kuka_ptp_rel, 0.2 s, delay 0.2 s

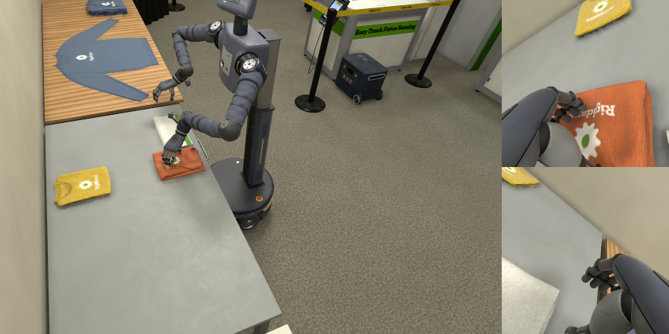R joints 57 58 -100 137 -3 -79 96, 424 -183 917, 25 -1 -97, 97 0 25, 65, tips 15 7 125, 21 87 125, 4 87 125, -13 87 122, -28 89 109. L joints 60 48 -97 113 22 -82 109, 484 219 845, 1 0 -100, -87 -49 0, 85, tips 14 3 125, 21 -96 126, 4 -97 125, -13 -92 122, -28 -92 108. Torso joints 761. Base. Camera 718 1495 2026, -34 -63 -69, -91 40 8

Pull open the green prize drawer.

R: PTP_REL {A1 0.17, A2 0.05, A3 0.09, A4 0.23, A5 0.24, A6 -0.17, A7 -0.12}
R: GRIP(65.0)
L: PTP_REL {A1 0.64, A2 0.92, A3 -3.05, A4 6.41, A5 -6.62, A6 -3.47, A7 1.60}
L: GRIP(81.0)
L: SET_thumb({thumb_x 0.8, thumb_y -2.6, thumb_z 0.1})
L: SET_index({index_x 0.0, index_y 2.0, index_z 0.0})
L: SET_middle({middle_x 0.0, middle_y 2.0, middle_z 0.0})
L: SET_ring({ring_x 0.0, ring_y -2.0, ring_z 0.0})
L: SET_little({little_x 0.0, little_y -2.0, little_z -1.0})
SET_torso({t1 -1.6})
